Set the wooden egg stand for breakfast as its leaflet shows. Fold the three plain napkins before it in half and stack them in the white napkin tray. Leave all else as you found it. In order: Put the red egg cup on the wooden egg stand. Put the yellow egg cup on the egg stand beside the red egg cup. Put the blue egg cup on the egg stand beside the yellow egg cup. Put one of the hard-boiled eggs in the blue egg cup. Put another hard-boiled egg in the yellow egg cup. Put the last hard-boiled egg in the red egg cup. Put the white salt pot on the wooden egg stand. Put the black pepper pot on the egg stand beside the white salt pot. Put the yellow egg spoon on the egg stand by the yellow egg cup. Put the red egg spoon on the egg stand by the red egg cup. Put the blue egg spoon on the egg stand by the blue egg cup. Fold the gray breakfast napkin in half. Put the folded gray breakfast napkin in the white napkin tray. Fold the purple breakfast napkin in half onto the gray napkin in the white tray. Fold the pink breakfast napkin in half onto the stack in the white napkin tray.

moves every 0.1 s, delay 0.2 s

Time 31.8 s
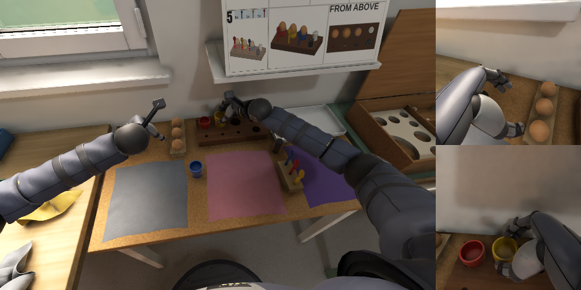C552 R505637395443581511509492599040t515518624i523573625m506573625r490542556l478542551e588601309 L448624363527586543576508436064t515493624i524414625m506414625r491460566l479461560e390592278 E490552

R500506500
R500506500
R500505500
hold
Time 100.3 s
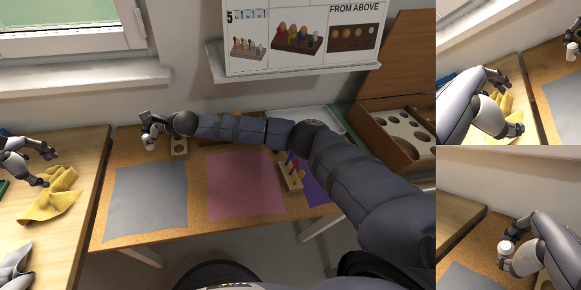C552 R444630361440579485467493594023t515526624i524564625m506564625r490543556l478542551e559588324 L399602313517598506534500406065t515493624i524413625m506413625r490460566l479461559e364552214 E490552

R544499500500501500500
R546499501500502500500
R546500502500502500500
R545500502500502500500
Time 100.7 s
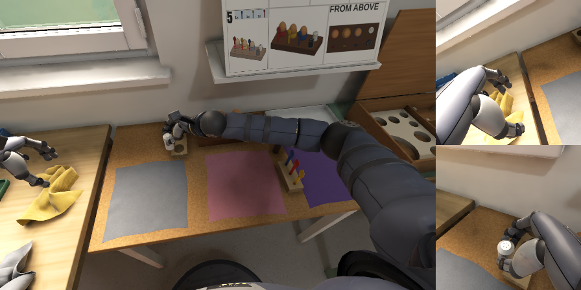C552 R464629361440579487470493595023t515526624i524564625m506564625r490543556l478542551e578587321 L399602313517598506534500406065t515493624i524413625m506413625r490460566l479461559e364552214 E490552

R545500503499502500500
R544499503499502500500
R543500504500503500500t500514496
R542500505500503500500
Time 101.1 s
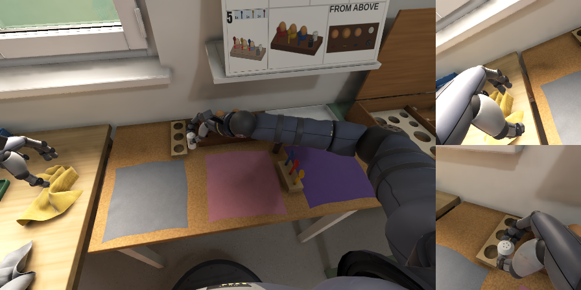C552 R484629362439578489473493596023t515526624i524564625m506564625r490543556l478542551e595584316 L399602313516598506534500406065t515493624i524413625m506413625r490460566l479461559e364552214 E490552

R541500507500504500500
R540500509500504500500
R539501510500504499500
R539501511499505499500
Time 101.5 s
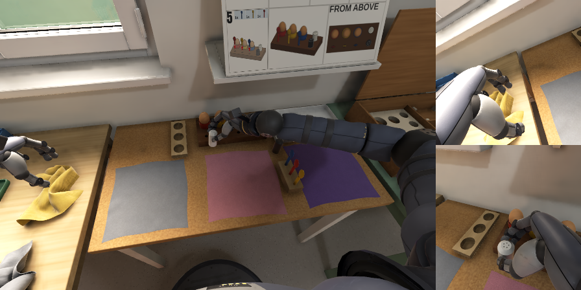C552 R502629366438578493479492597023t515526624i524564625m506564625r490543556l478542551e607580308 L399602313516598506534500406065t515493624i524413625m506413625r490460566l479461559e364552214 E490552

R539501511499505500500
R538500512500505500500e517487487
R537500513500505499500e515486489
R536500514500505499500e512487491
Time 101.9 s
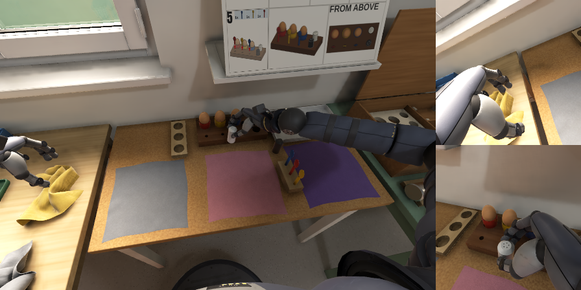C552 R519630371439579497487493599023t515526624i524564625m506564625r490543556l478542551e616575302 L399602313516598506534500406065t515493624i524413625m506413625r490460566l479461559e364552214 E490552

R531501515500504500500
R525501517500502500500
R521501520500501500500
R517501522500501500500
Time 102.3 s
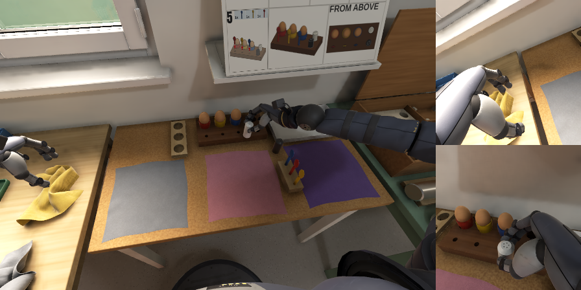C552 R533630378439579500492493599023t515526624i524564625m506564625r490543556l478542551e619570300 L399601313516598506534500406065t515493624i524413625m506413625r490460566l479461559e364552214 E490552

R512501522
R510501522
R507500523
R503499523
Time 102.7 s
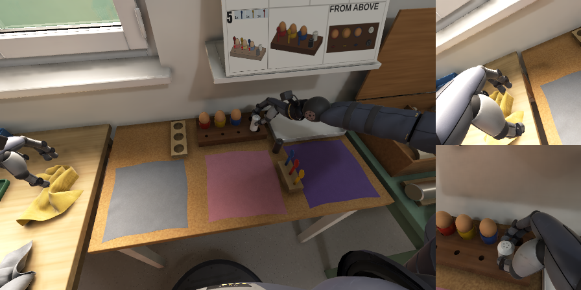C552 R539631387439579501493494600023t515526624i524564625m506564625r490543556l478542551e617567303 L399602313516598506534500406065t515493624i524413625m506413625r490460566l479461559e364552214 E490552

R501501521
R499502520
R498501517
R498500513
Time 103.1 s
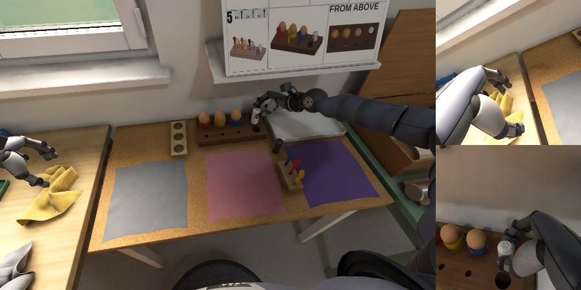C552 R540631397439579501493494600023t515526624i524564625m506564625r490543556l478542551e612570308 L399602313516598506534500406065t515493624i524413625m506413625r490460566l479461559e364552214 E490552

R499501509
R499501505
R500500503501501500500
R500500502
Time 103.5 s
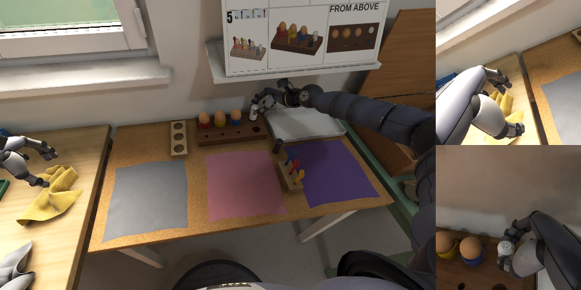C552 R539631401439579501493494600023t515526624i524564625m506564625r490543556l478542551e608572310 L399602313516598506534500406065t515493624i524413625m506413625r490460566l479461559e364552214 E490552

hold
hold
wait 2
R500500500500500499500
R500501500
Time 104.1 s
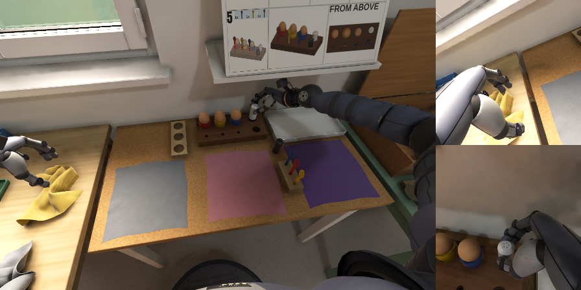C552 R539631402439579502494493600023t515526624i524564625m506564625r490543556l478542551e608572310 L399602313516598506534500406065t515493624i524413625m506413625r490460566l479461559e364552214 E490552

R499502499500500498500
R499504499
R499505500500500499500
R500506500
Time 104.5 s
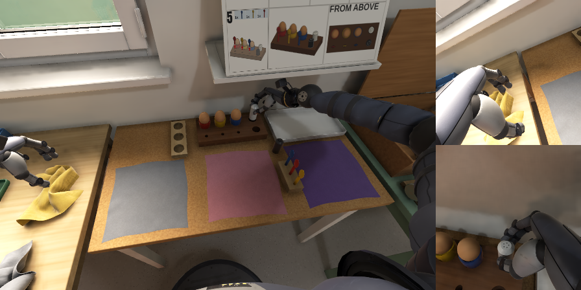C552 R539632402441581502493493600023t515526624i524564625m506564625r490543556l478542551e608572311 L399602313516598506534500406065t515493624i524413625m506413625r490460566l479461559e364552214 E490552

R501507500
R501507500
R500507500
R500506500
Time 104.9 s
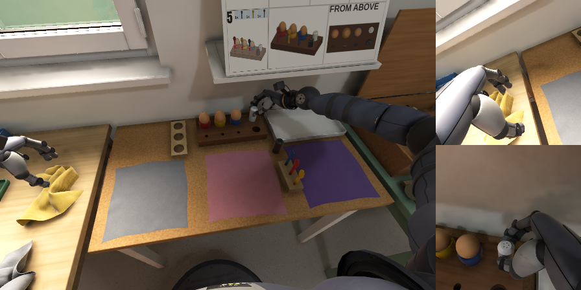C552 R539635402441581502494493600023t515526624i524564625m506564625r490543556l478542551e607573311 L399602313516598506534500406065t515493624i524413625m506413625r490460566l479461559e364552214 E490552

R500506500
R500506500
R500504500
R500502500
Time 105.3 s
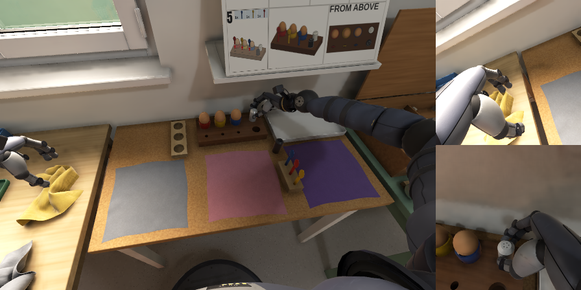C552 R539638402441581502493493600023t515526624i524564625m506564625r490543556l478542551e606575311 L399602313516598506534500406065t515493624i524413625m506413625r490460566l479461559e364552214 E490552

hold
hold
hold
Rt500507499i500497500m500496499
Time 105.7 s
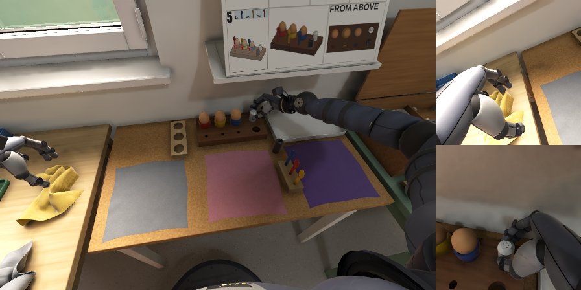C552 R539639402441581502494493600023t515526624i524564625m506564625r490543556l478542551e606576311 L399602313516598506534500406065t515493624i524413625m506413625r490460566l479461559e364552214 E490552

Rt500501500i500499500m500499500
Rt500498500i500501500m500501500
Rt500498500i500503500m500503500
Rt500497500i500504500m500504500
Rt500493500i500510500m500510500r500499502l500499501
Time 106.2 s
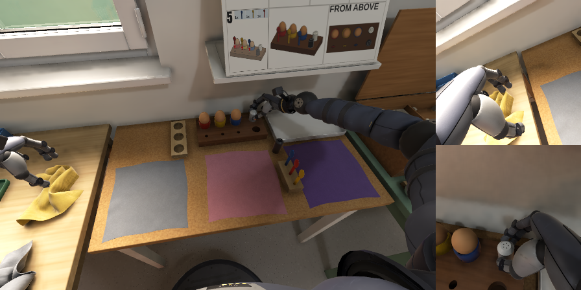C552 R539639402441581502494493600027t515523624i524565625m506565625r490543556l478542551e606576311 L399602313516598506534500406065t515493624i524413625m506413625r490460566l479461559e364552214 E490552

Rt500491500i500512500m500512500r500496504l500500503
Rt500494500r500499505l500499503
Ri500505500r500499503l501498506
Rr500501504
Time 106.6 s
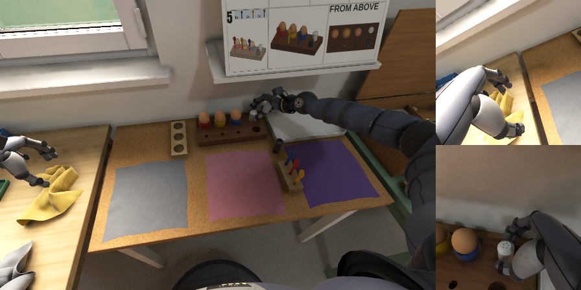C552 R539639402441581502494493600046t514516624i524576626m506577625r490541559l478542553e606576311 L399602313516598506534500406065t515493624i524413625m506413625r490460566l479461559e364552214 E490552

Rm501500500r500500504l500500503
Rt501500500l500500502
Rr500500502
hold
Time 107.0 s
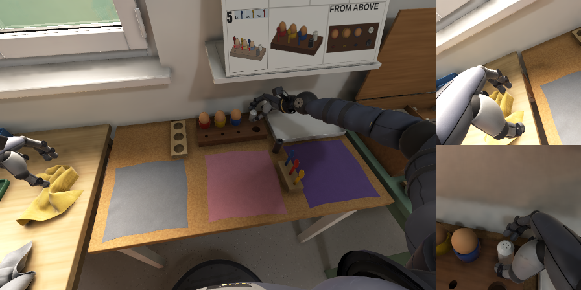C552 R539639402441581502494493600050t514514624i524579626m506579625r490541564l478540558e606576311 L399602313516598506534500406065t515493624i524413625m506413625r490460566l479461559e364552214 E490552

Rr500499501
Rr500499501
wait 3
R501498500
R502495500
R504492499e504492500
R507491499
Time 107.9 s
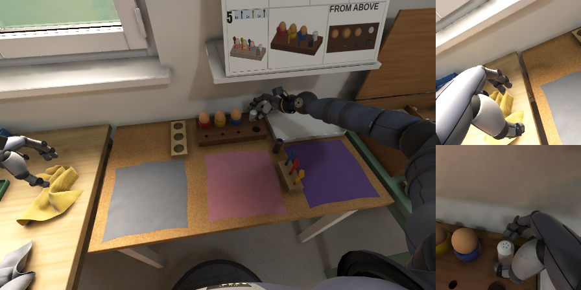C552 R539639402441581502494493600049t515515624i524579626m507579625r490540566l478540559e606575311 L399602313516598506534500406065t515493624i524413625m506413625r490460566l479461559e364552214 E490552

R510489497500499499500
R513488494
R515489489500500498500
R517492483500500496500
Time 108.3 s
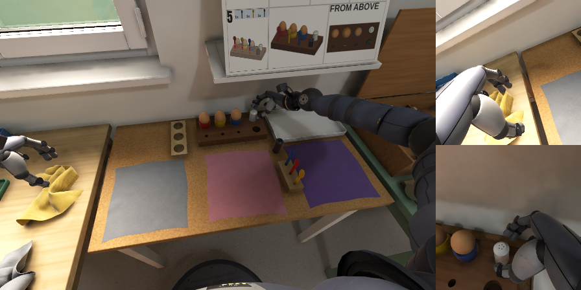C552 R543634401442581501493493599050t515515624i524579626m507579625r490540566l478540559e610571309 L399601313516598506534500406065t515493624i524413625m506413625r490460566l479461559e364552214 E490552

R517493478501499495500
R516494474501498494500
R515495471500498493500
R514497469500498493500
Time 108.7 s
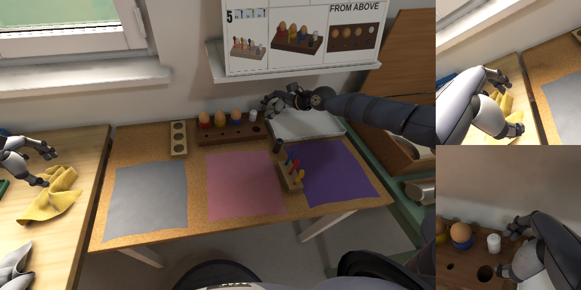C552 R550631393447585502492492599050t515514624i524579626m507579625r490540566l478540559e618565302 L399601313516598506534500406065t515493624i524413625m506413625r490460566l479461559e364552214 E490552

R513498469501498493500
R511498471501498493500
R509500473500499495500
R506503475500499496500
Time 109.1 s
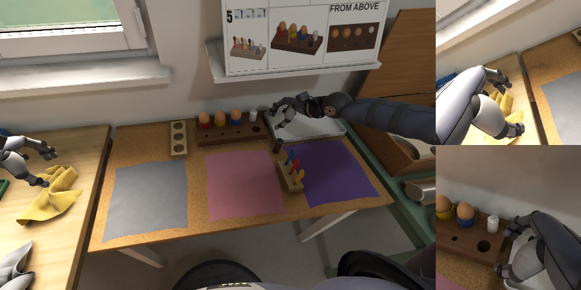C552 R557629379457590502488492599050t515514624i524579626m507579625r490540566l478540559e626561292 L399601313516598506534500406065t515493624i524413625m506413625r490460566l479461559e364552214 E490552

R503505478
R500506482500499499500
R499508487
R499510491
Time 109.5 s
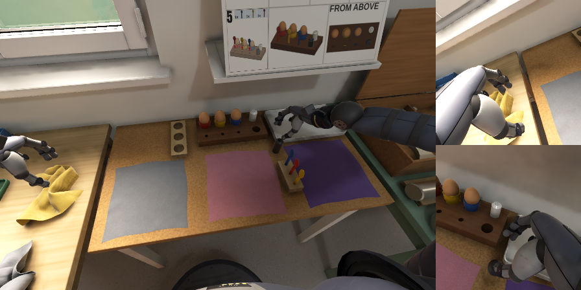C552 R559631369461592502487492599050t515514624i524579626m507579625r490540566l478540559e630561286 L399601313516598506534500406065t515493624i524413625m506413625r490460566l479461559e364552214 E490552

R499512494
R499512497
R500512498
R500511499
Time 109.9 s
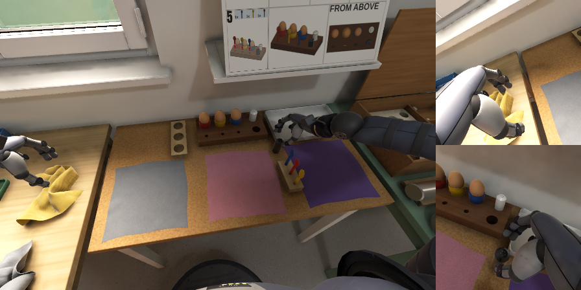C552 R559635365462592502486492599050t515514624i524579626m507579625r490540566l478540559e630562285 L399601313516598506534500406065t515493624i524413625m506413625r490460566l479461559e364552214 E490552

R500509500
R500506501
R500504500
hold
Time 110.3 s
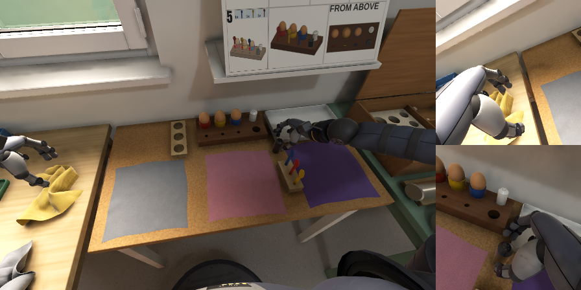C552 R559640365462592502486492599050t515514624i524579626m507579625r490540566l478540559e629564286 L399601313516598506534500406065t515493624i524413625m506413625r490460566l479461559e364552214 E490552

R500501500
hold
hold
hold
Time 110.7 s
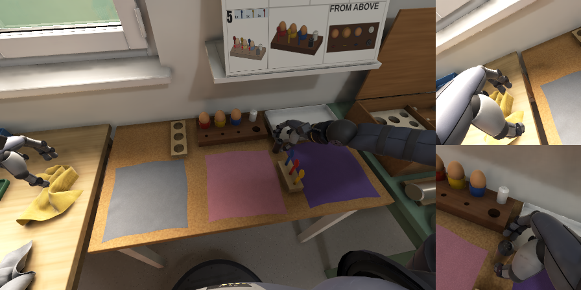C552 R559641365461592502486493599050t515514624i524579626m507579625r490540566l478540559e629564286 L399601313516598506534500406065t515493624i524413625m506413625r490460566l479461559e364552214 E490552

Rt500505500i500495500m500495500
hold
Rt500505500i500494500m500495500
Rt500504500i500494500m500495500
Rt500504500i500494500m500495500
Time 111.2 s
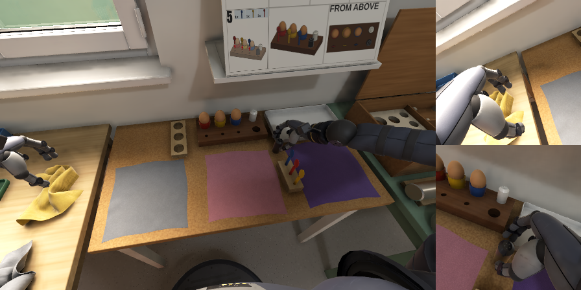C552 R559641365462592502486493599040t515519624i524574626m507574625r490540566l478540559e629564286 L399601313516598506534500406065t515493624i524413625m506413625r490460566l479461559e364552214 E490552

Rt500504500i500494500m500495500
Rt500504500i500494500m500495500
Rt500504500i500494500m500495500
Rt500504500i500494500m500495500
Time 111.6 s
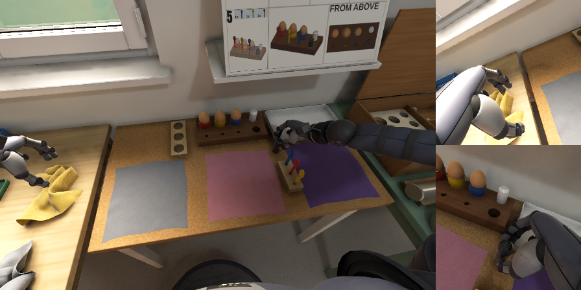C552 R559641365462592502486493599029t515523624i524566626m507568625r490540566l478540559e629564286 L399601313516598506534500406065t515493624i524413625m506413625r490460566l479461559e364552214 E490552

Rt500499500i500499500m500494500
Rt500502499i499497499m500499499
Rt500509498i499495498m500498498r500500499
Rt501514497i499494498m499497498r500500497l501500497
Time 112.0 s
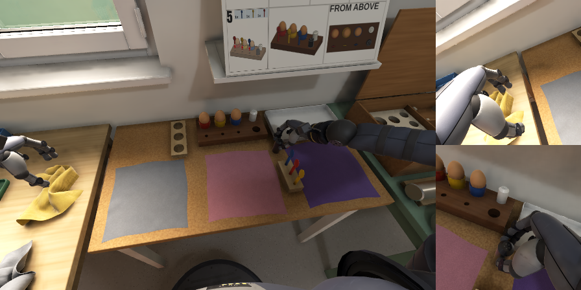C552 R559641365461592502486492599026t515523625i524563626m507564626r490540566l478540559e629564286 L399601313516598506534500406065t515493624i524413625m506413625r490460566l479461559e364552214 E490552

hold
Rm500496499r500500497
Rr500500497l501500498
Ri499493498m500495498l500500498
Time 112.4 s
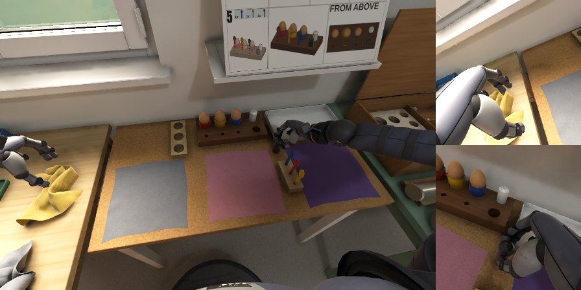C552 R559641365462592502486493599024t515525624i524563625m506564625r490540562l479540556e629564286 L399601313516598506534500406065t515493624i524413625m506413625r490460566l479461559e364552214 E490552

Rr500500497l500500498
Rl500500498
Rt501513497r500501497l500501498
R500499500l500501498
R500497500
R500494500m500495498r499501499l500501499
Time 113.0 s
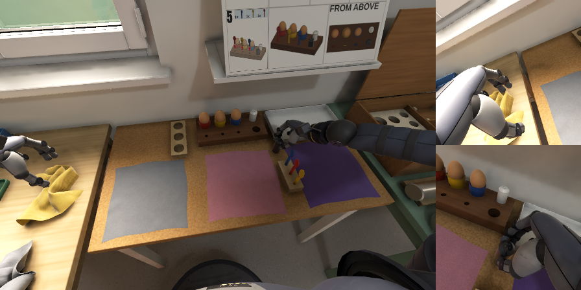C552 R559641365462592502486493599023t515525624i524563625m506564625r490541558l479540552e629564286 L399601313516598506534500406065t515493624i524413625m506413625r490460566l479461559e364552214 E490552

R499491501t502514497i499492498l500501499
R498488501
R497486503500501500500m500494498r500501499
R496485506499502500500i498492498e498494505
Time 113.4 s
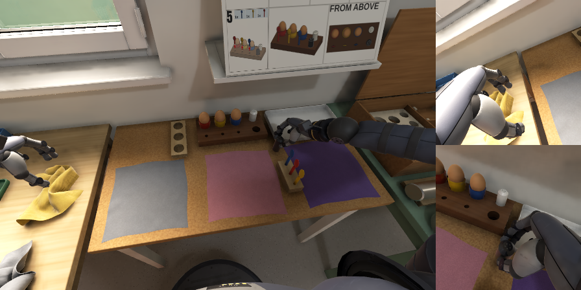C552 R558637366462592502486492599023t515525624i525563626m506564625r490541557l478542551e629563286 L399601313516598506534500406065t515493624i524413625m506413625r490460566l479461559e364552214 E490552

R494487509499503500500t502515497r500502499
R491489512500506500500t502515496
R489493513500509499500
R487496515500511499500
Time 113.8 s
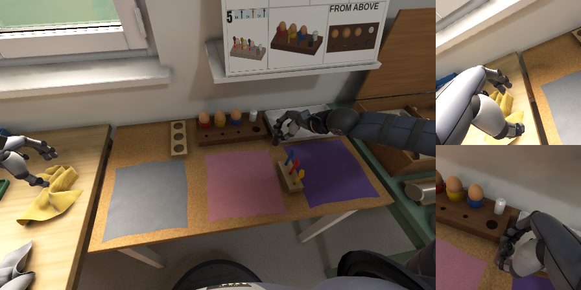C552 R556632369462592503492493599023t515525624i524563626m507564625r490543556l478542551e628562288 L399601313516598506534500406065t515493624i524413625m506413625r490460566l479461559e364552214 E490552

R486498516500512500500
R486499517500514500500
R485499517500515500500
R486500516500514500500
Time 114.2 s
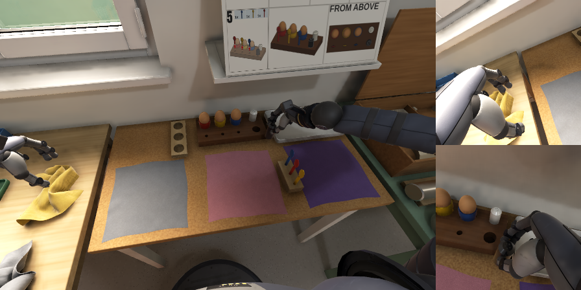C552 R550630377463593510511494599023t515526624i524563626m507564625r490543556l478542551e623565296 L399601313516598506534500406065t515493624i524413625m506413625r490460566l479461559e364552214 E490552

R487500514501511500500
R488500513501508500500
R490501510500506500500
R492501508
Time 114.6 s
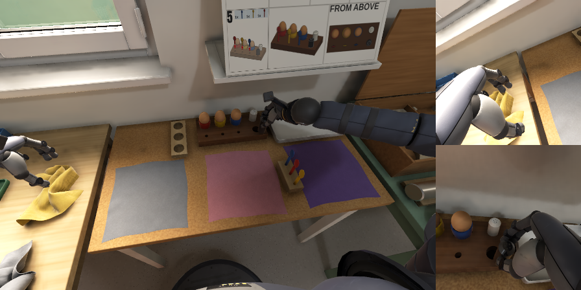C552 R544630384465592517528493596023t515526624i524563626m507564625r490543556l478542551e616569303 L399601313516598506534500406065t515493624i524413625m506413625r490460566l479461559e364552214 E490552

R494501506500502499500
R497500504
R498499502500500500500
R499499501
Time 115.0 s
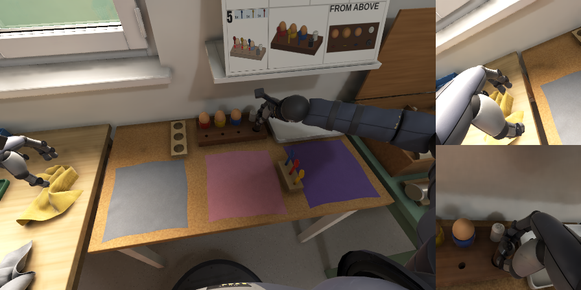C552 R542631386467593518531493595023t515526624i524563626m507564625r490543556l478542551e613570307 L399601313516598506534500406065t515493624i524413625m506413625r490460566l479461559e364552214 E490552

hold
R500500500
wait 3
R500501500
R500502500
R500503500
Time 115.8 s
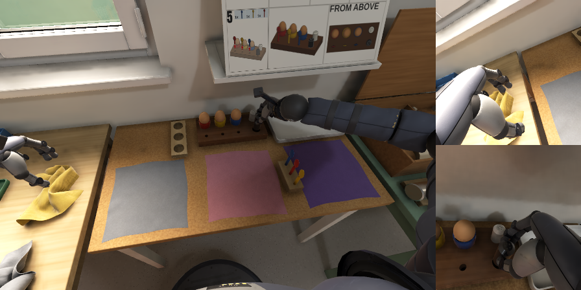C552 R541631387466593517531493595023t515526624i524563626m507564625r490543556l478542551e613570307 L399601313516598506534500406065t515493624i524413625m506413625r490460566l479461559e364552214 E490552

R500504499
R500505499
R500506500
R500506500
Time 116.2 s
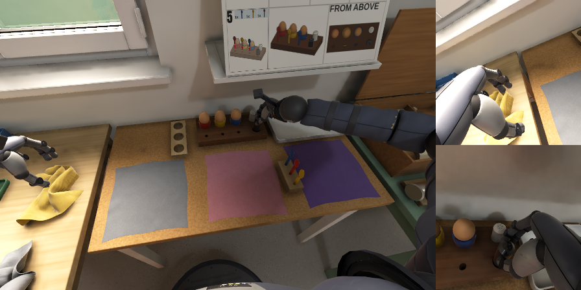C552 R541633387466593517531494595023t515526624i524563626m507564625r490543556l478542551e612571307 L399601313516598506534500406065t515493624i524413625m506413625r490460566l479461559e364552214 E490552

R500507500
R500507500
R500507500
R500506500
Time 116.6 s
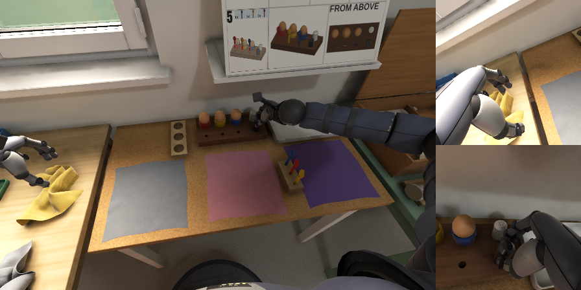C552 R541636387467593517531493595023t515526624i524563626m507564625r490543556l478542551e612573307 L399601313516598506534500406065t515493624i524413625m506413625r490460566l479461559e364552214 E490552

R500505500
R500504500
hold
R501501499
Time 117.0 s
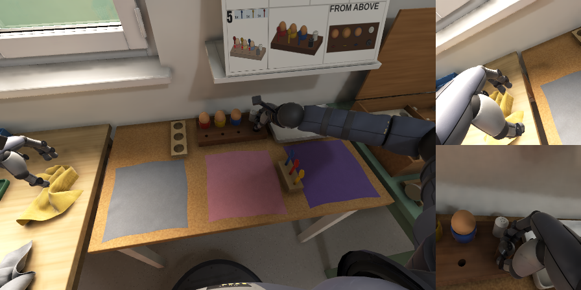C552 R541638387466593517531493595023t515526624i524563626m507564625r490543556l478542551e611574307 L399601313516598506534500406065t515493624i524413625m506413625r490460566l479461559e364552214 E490552

hold
R500500500
hold
hold
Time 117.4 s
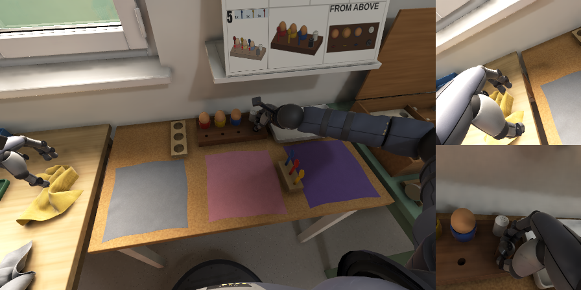C552 R541639387466593517531493595023t515526624i524563626m507564625r490543556l478542551e611574307 L399601313516598506534500406065t515493624i524413625m506413625r490460566l479461559e364552214 E490552

Rt502511498i499493498m500496499
Rt501504499i500498499m500498499
Rt500499500i500501500m500501500
Rt500498500i500502500m500502500
Rt500497500i500503500m500503500
Rt500496500i500504500m500504500
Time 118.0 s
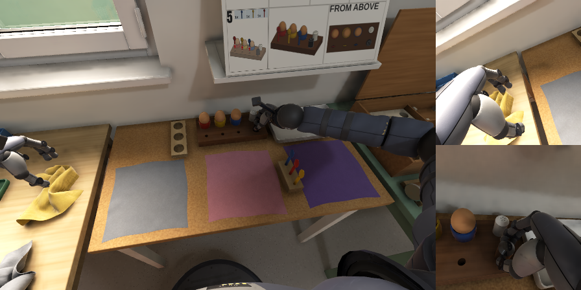C552 R541639387466593517531493595027t515523624i524565626m507566625r490543556l478542551e611574307 L399601313516598506534500406065t515493624i524413625m506413625r490460566l479461559e364552214 E490552

Rt500491500i499513500m500511500r500498504l501498502
Rt500495500i499511500r500499503l501498505
Rr500498507l500499504
Rr500499504l500499503
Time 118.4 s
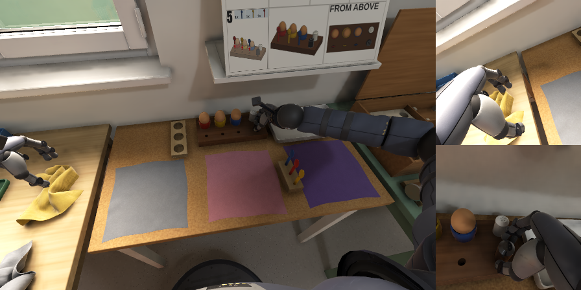C552 R541639387466593517531493595044t515516624i524576626m507575625r490542559l479540553e611574307 L399601313516598506534500406065t515493624i524413625m506413625r490460566l479461559e364552214 E490552

Rr500500504l500500502
Rr500500502
Rr500500502l500500502
Rr500500502
Rr500500502l500500502
Rr500499501
